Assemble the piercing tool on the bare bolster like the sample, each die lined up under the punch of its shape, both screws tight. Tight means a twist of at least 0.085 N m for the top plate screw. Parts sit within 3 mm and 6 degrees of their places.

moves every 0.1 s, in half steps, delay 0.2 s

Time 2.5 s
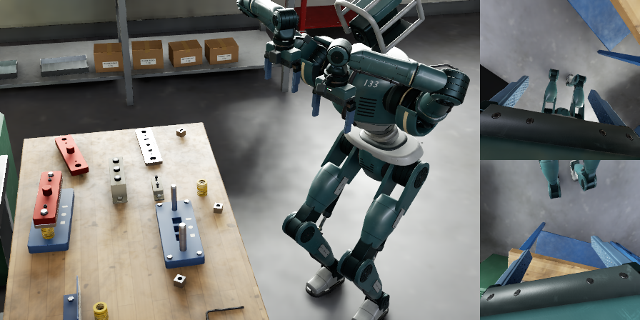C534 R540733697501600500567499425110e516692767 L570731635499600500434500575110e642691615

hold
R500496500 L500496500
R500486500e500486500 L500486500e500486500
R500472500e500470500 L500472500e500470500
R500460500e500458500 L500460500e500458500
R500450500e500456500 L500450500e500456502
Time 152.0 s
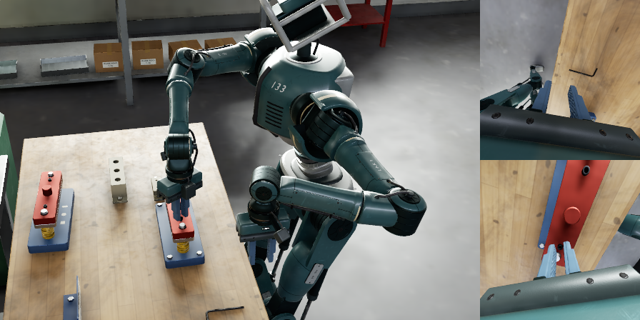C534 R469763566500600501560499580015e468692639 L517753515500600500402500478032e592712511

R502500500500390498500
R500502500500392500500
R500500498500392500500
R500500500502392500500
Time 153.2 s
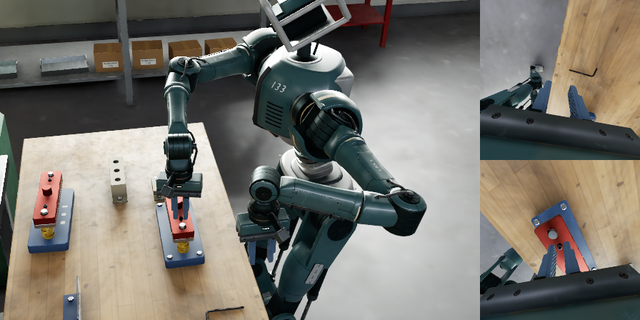C534 R469763566500600501401500485015e466699640 L517753515500600500402500478032e592712511

R500500500502392498500
R502500498500390500500
R500500498500390500500
R500500500500392498500
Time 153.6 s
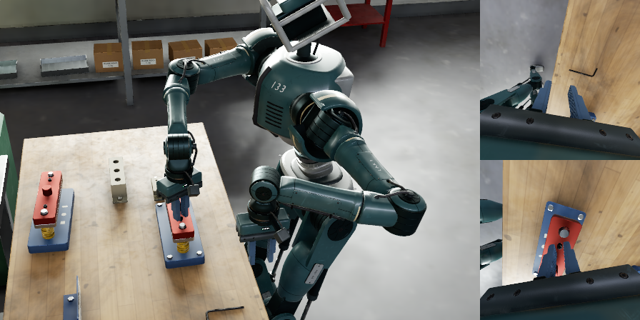C534 R469763566500600501440501420015e466700640 L517753515500600500402500478032e592712511

R500500500502392498500
R500500500502392498500
R500500500500392498500
R500500500500392498500
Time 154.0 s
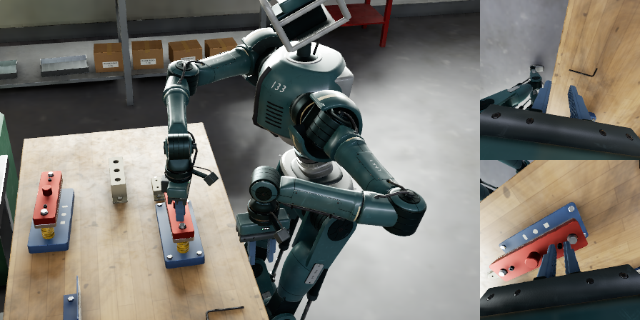C534 R469763566500600501514501401015e466701640 L517753515500600500402500478032e592712511

R500500500500390500500
R500500500500390500500
R500500500500392498500
R500502500502414498500
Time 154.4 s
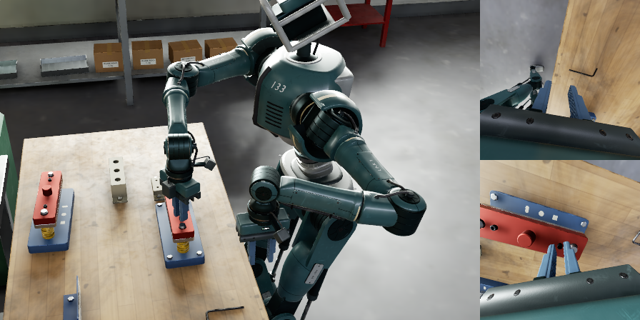C534 R469763566500600500580500440015e465702641 L517753515500600500402500478032e592712511

R500508500502454500500
hold
R500504500500498500500
hold
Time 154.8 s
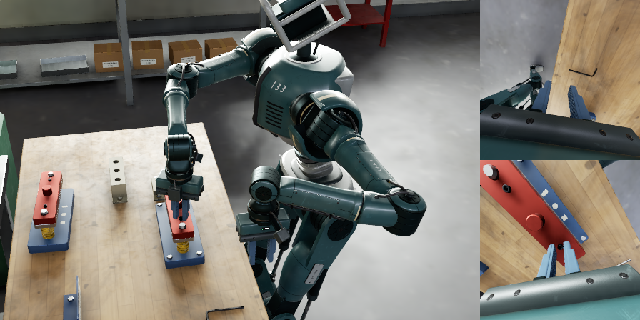C534 R469764566500600501597500476015e465703640 L517753515500600500402500478032e592712511

R500502500500500500485
hold
hold
R500500500
R500500500500524500500
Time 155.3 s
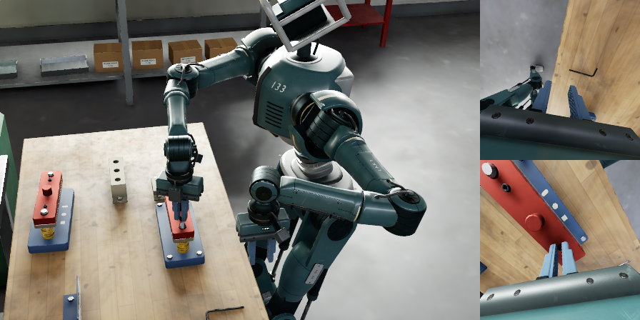C534 R469764566500600501597500476008e465703640 L518753515500600500402500478032e592712511

R500500500498568502500
R500500500498600502500
R500500500500610502500
R500500500500612500500
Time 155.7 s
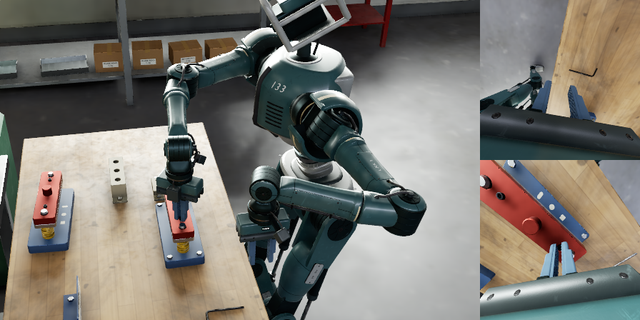C534 R469764566500600501585500448008e465703641 L517753515500600500402500478032e592712511

R500500500498614502500
R500500500498614502500
R500500500500612502500
R500500500500612500500
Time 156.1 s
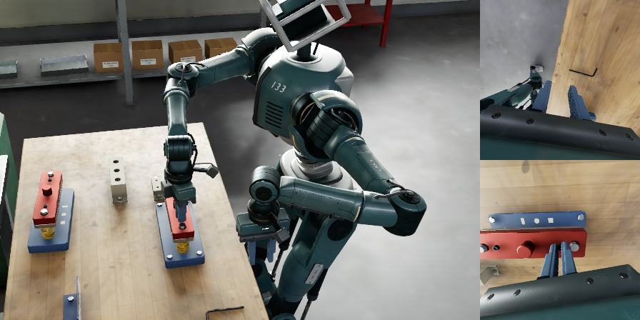C534 R469764566500600501521501402008e465702641 L517753515500600500402500478032e592712511

R500500500498614502500e500490500
R500500500498614502500
R500500500500612502500
R500500500500612500500
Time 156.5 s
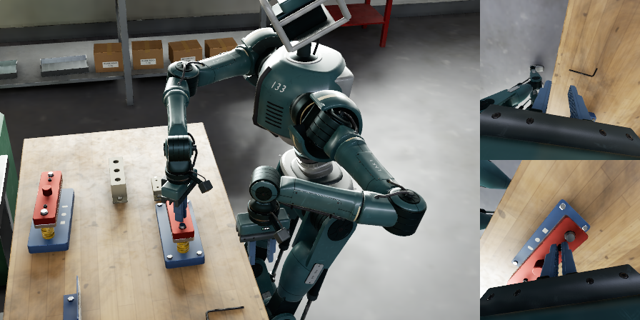C534 R469764566500600501443501418008e466701640 L517753515500600500402500478032e592712511

R500502500498614502500
R500502500498614502500
R500500500500612502500
R500500500500612502500
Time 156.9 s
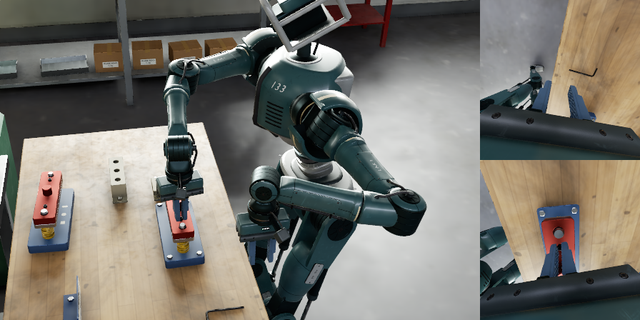C534 R469764566500600501401500485008e466700640 L517753515500600500402500478032e592712511

R500500500500614502500e504486498
R500500500500614502500
R498500500500612502500
R498500500500612502500
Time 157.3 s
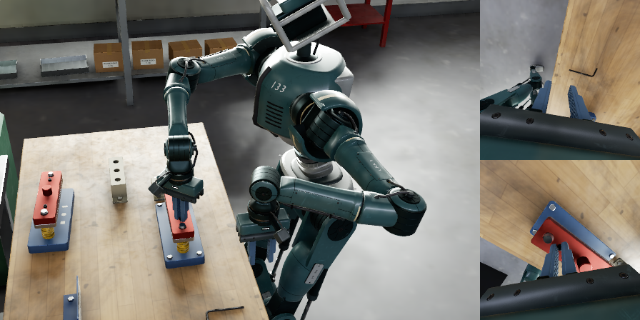C534 R469764566500600501421500562008e466697640 L517753515500600500402500478032e592712511

R498500500500614502500
R498502500500614502500
R498502500500612502500
R498502500500612502500
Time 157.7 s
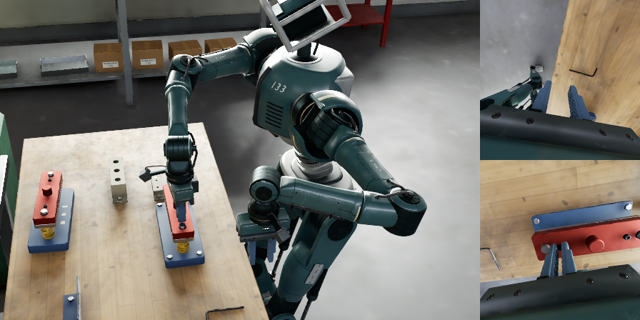C534 R469764566501600501491499600008e467696639 L518753515500600500402500478032e592712511

R498502500500612504500
R498502500500614504500
R498502502500614502500e508478497
R498502502500588502500
